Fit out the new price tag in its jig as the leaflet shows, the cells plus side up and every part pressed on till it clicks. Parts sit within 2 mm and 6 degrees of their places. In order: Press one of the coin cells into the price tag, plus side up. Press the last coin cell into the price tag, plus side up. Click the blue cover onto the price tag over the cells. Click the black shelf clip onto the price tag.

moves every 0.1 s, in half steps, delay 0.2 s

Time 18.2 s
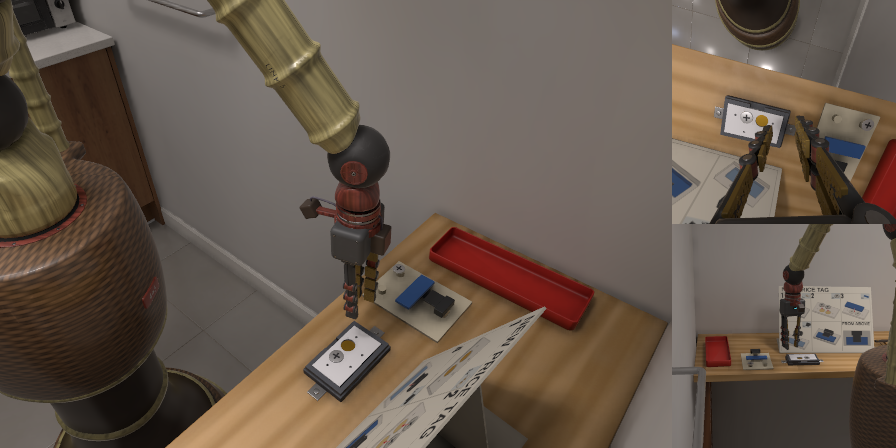C540 R510657393499600500537501593034e443508406

R551498586502460499500
R553502586502462499500
R549508583502462499500
R539520566501462497500
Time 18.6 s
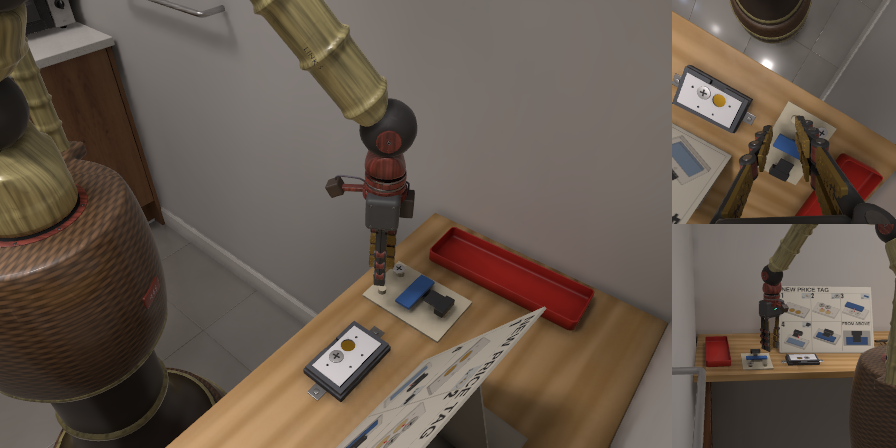C540 R521657411499600500510500600034e449512415

R525528543501464497500
R510526520502470499500
R502514504502480499500
R499504498502490499500
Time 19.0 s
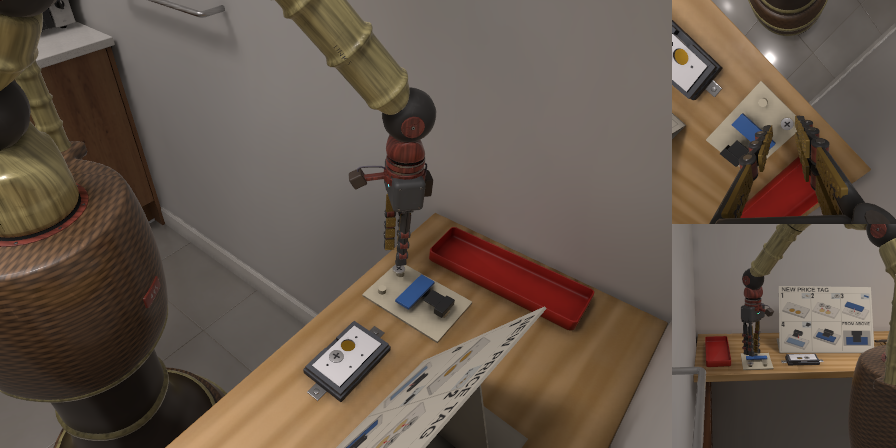C540 R528662424499600500484500599034e454518421

hold
hold
R497496499
hold
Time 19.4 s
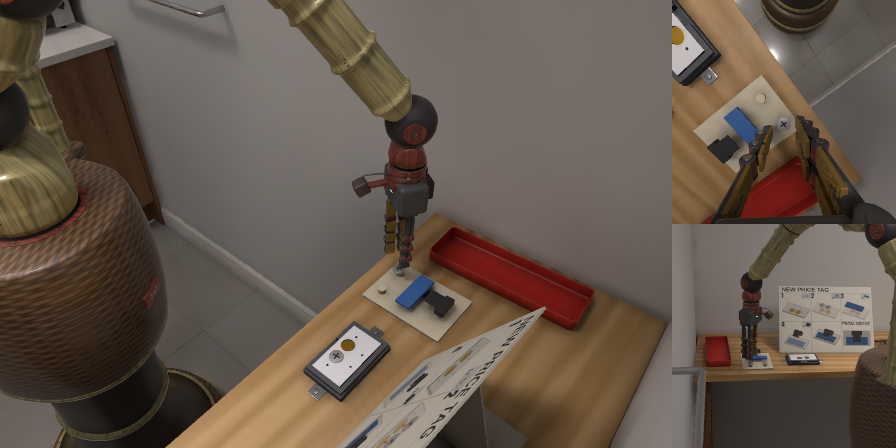C540 R529664424500600501477499597034e455519421

hold
hold
R496496495
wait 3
R499506498
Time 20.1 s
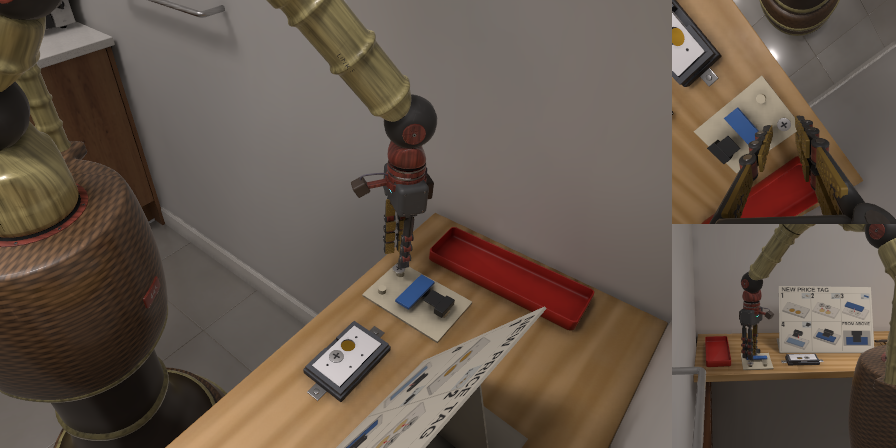C540 R528664424500600501477499597034e454519420

R500518500
R499530498
R499532498
R497524499
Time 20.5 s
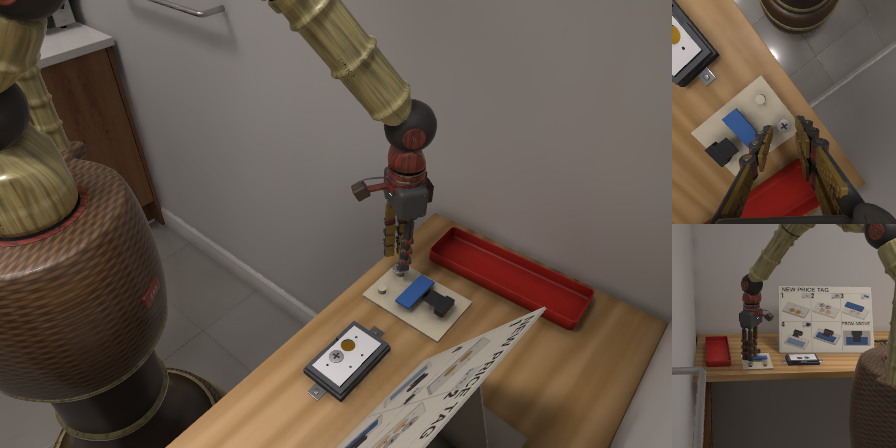C540 R529667424499600501477499597034e456521420

R497512499499500498500
hold
R497496499
hold
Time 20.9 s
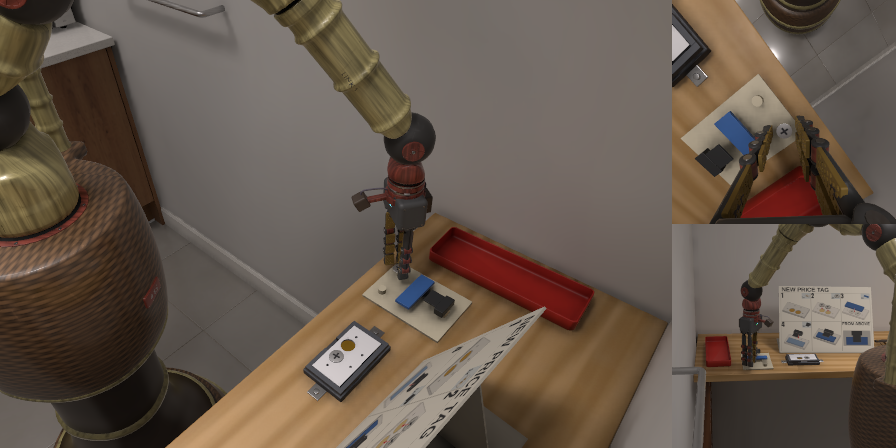C540 R529671424500600500477500597034e457524421

R497498499500500500480
hold
hold
hold
hold
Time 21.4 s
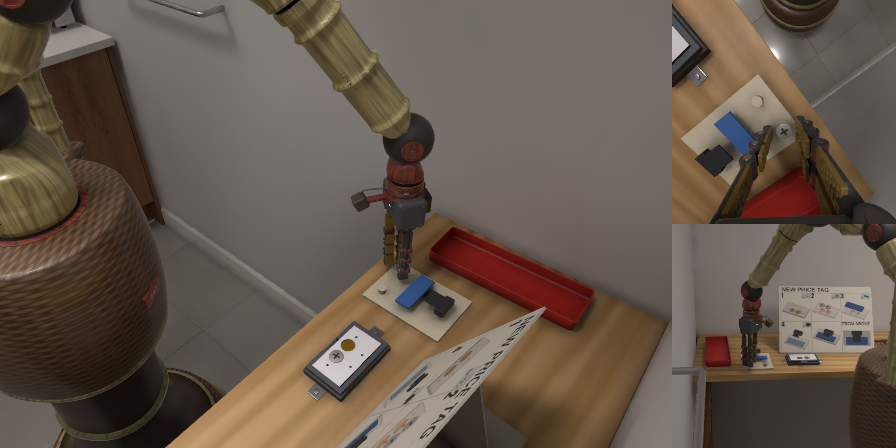C540 R529671424500600500477500597034e457524421

hold
hold
hold
hold
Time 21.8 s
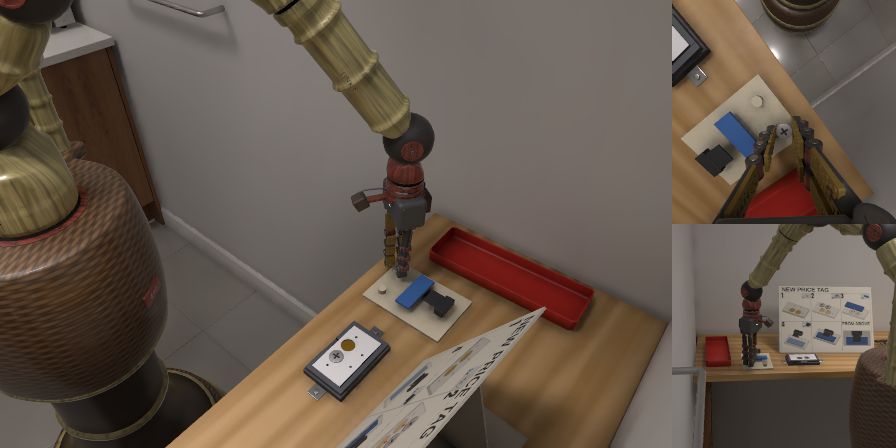C540 R529671424500600500477500597023e457524421

hold
hold
hold
R499484498
